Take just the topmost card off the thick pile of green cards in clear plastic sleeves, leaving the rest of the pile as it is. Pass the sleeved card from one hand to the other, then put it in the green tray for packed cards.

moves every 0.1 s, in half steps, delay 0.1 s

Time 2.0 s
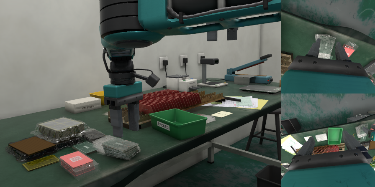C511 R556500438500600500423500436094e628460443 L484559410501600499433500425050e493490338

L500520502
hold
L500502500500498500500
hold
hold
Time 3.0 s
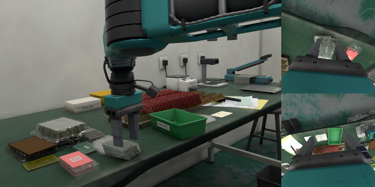C511 R556500437500600500423500436094e628460443 L484564411500600500434500425050e494493340

L502510502
L502510500
L500510500500498500500
L500510500
L500510500
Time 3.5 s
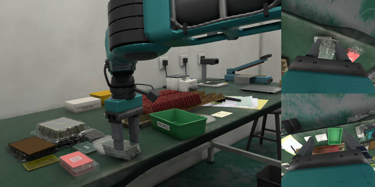C511 R556500437500600500423500436094e628460443 L484567412500600500435500424050e495494341

L500500500
hold
hold
hold
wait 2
L500498498
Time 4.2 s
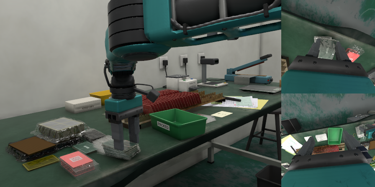C511 R556500438500600500423500436094e628460443 L484567412500600500435500424050e495494341

L500498498500500500527
L500498500
hold
hold
hold
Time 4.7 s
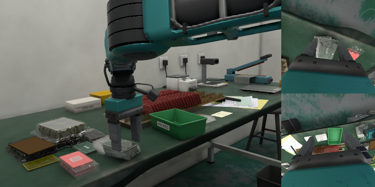C511 R556500438500600500423500436094e628460443 L484566411500600500435500424071e495494341

hold
hold
L500504500
L500506500
hold
hold
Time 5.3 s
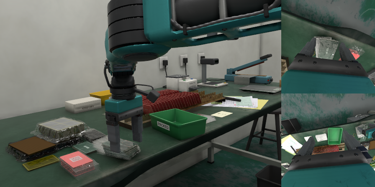C511 R556500438500600500423500436094e628460443 L484567411500600500435500424077e495495341

hold
L500500500500500500481
hold
hold
hold
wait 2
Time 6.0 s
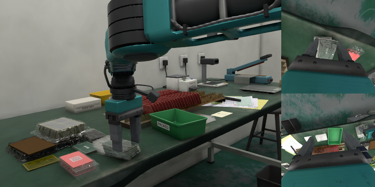C511 R556500438500600500423500436094e628460443 L484567411500600500435500424061e495495341

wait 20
R500500500500500500482 L500496500
L500490500500502500500
R495504497502496500500 L500482500500510500500
R487510495503494503500 L500476500500520500500
R473518490505488505500 L498472500502538502500
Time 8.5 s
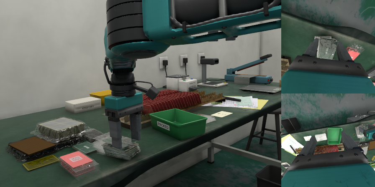C511 R555501437499600501424500435078e628460443 L484564411500600500431500428061e494494340

R464522486507482508500 L498470500502554502500
R459526483507480508500 L500470500502560500500
R458528485508480508500 L500470500502560500500
R456528484508480510500 L500470500502562500500e495478495
R456528484506478510500 L500470500500562500500
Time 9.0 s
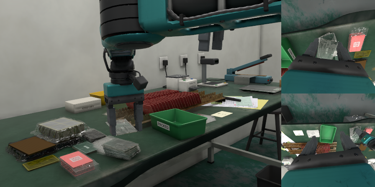C511 R545507433492599507436500423076e622463442 L484556411499600502404500472061e493490338

R456528484506478510500 L500470498502562500500
R456530484506480510500 L500472500502562500500
R456528484506480511500 L500470500502562500500
R456528486506478511500 L502470500502562498500
R456528486506478511500 L502470502502562498500
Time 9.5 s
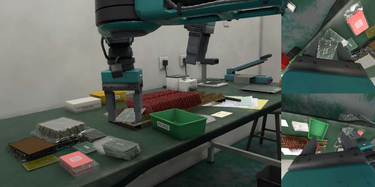C511 R533515429481598510453500412076e615467441 L484548411501600504405500531061e492486336

R456528484506480511500 L501472504500562498500
R456528486504480511500e491510496 L501474513500562498500e507486514
R455530488504478511500e483522494 L502480519502562498500e514488521
R456530486503478513500e481528494 L503488525502562500500e516496528
R454530488503480513500 L502494527502562500500e521502537
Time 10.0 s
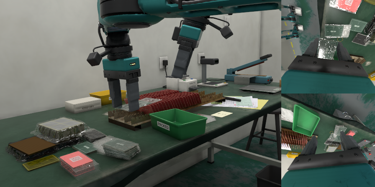C511 R520524425469595509473500404076e609472439 L484541414505600504438500579061e493483339

R455528490503480513500 L504494529500562498500e526504538
R455528490502480511500 L502498529500562498500e531504544
R459528493500484508500 L502502529500560498500e537498545
R462532496501490506500 L503504525500556498500
R472520498 L502498519500542498500
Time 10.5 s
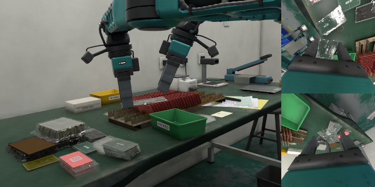C511 R508532423459591504490500401076e603479436 L485541422508600500492500600061e501484350

R484512499500498502500 L502500511500526500500
R492504500 L501500506502512500500
hold
L498500500500500500500
hold
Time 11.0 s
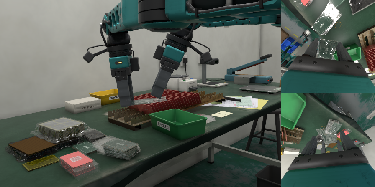C511 R505534423458591504491500400076e600482434 L485540424508600500509500600061e506484355

hold
R494504501
R485510501
R482516500
R482516500502500500496
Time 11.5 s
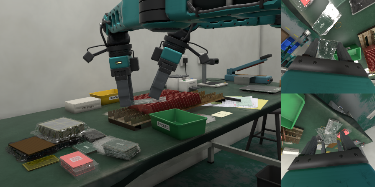C511 R503536423458591503491500400076e599482433 L485540424508600499509500600061e506484356

R487512501
R493508503
hold
R498502500
R500500500500500500486
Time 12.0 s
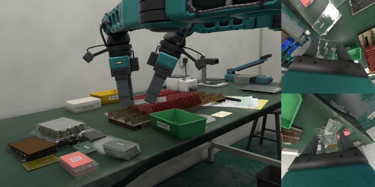C511 R500538423458591504491501400072e597484431 L485540424508600499509500600061e506484356

hold
R500500500
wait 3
L500500500500502500514
L500500500500502500511
hold
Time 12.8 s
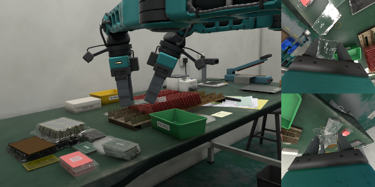C511 R500538423458591504491500400061e596484431 L485540425508600499509500600061e506484356

hold
hold
hold
L493490494500500500505
L481472486
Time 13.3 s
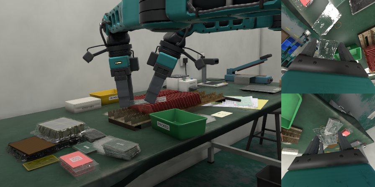C511 R500538423458591504491501400061e596484431 L485540424508600499510500600072e506484356

R505500505500502500500 L463462472
R513502517500504500500 L444466457
R526504538500516502500 L432474446
R542508560500536502500 L429482442
R555510577500552502500 L429488442
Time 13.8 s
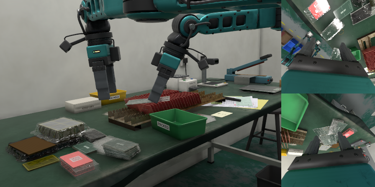C511 R505539429458590508482500402061e600484434 L471532414508600499510500600080e500481349

R560516583500558502500 L430492444
R560524583502558502500 L443494453
R558534580502558502500 L462496467
R554546573502558502500 L480498481
R546560561502556502500 L491500494
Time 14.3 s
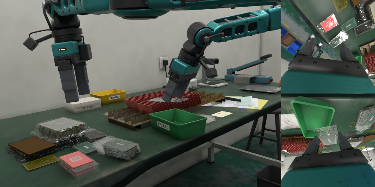C511 R521546451466589530433500426061e611484441 L456530402508600499510500600080e496480343

R532558542502546500500
R516546520502532500500
R505528505502518500500
hold
R500500500500502500500
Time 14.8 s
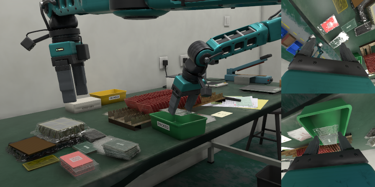C511 R527557459477588541413500450061e611490440 L456530401508600499510500600080e496480343

hold
hold
R500514498
R501528494500502500500
R501546496
R500554500
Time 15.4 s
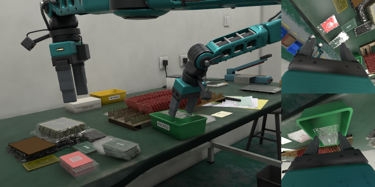C511 R527560458477588541413500452061e610491440 L456530401508600499510500600080e496480343

R500552500
R500540498
R500528498
R500516500
R500508500
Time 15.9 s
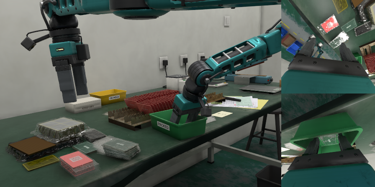C511 R527572458477588541412500452061e608498438 L456530401508600499510500600080e496480343

hold
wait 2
R500500500500500500515
R500500500500500500507
hold
hold
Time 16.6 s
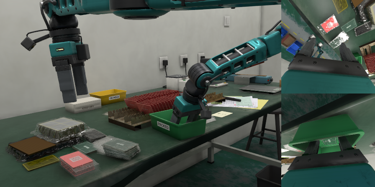C511 R527573458477588541412500452062e608498438 L456530401508600499510500600080e496480343

hold
hold
R500492500
R500476500
R503448497
R506418489
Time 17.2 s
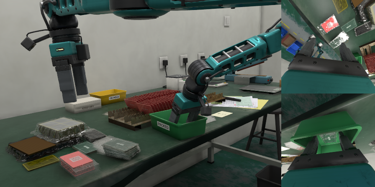C511 R527570458477588541412500452068e609497438 L456530401508600499510500600080e496480343

R511400480
R517400469
R520418465498500500512
R517446471
R510474482
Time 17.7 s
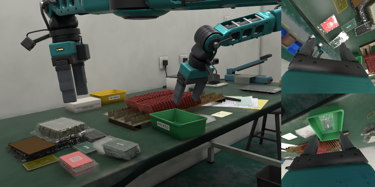C511 R531545451477588541413499452068e614484442 L456530401508600499510500600080e496480343

R504492493
R500498498
hold
hold
hold
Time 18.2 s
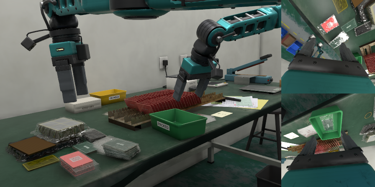C511 R532543449477588541412500452080e615482443 L456530401508600499510500600080e496480343

hold
hold
hold
hold
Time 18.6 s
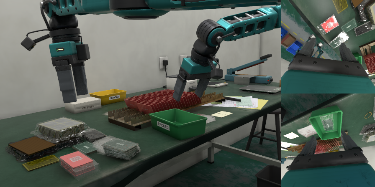C511 R532543449477588541412500452080e615482443 L456530401508600499510500600080e496480343

hold
hold
hold
hold
hold
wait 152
done
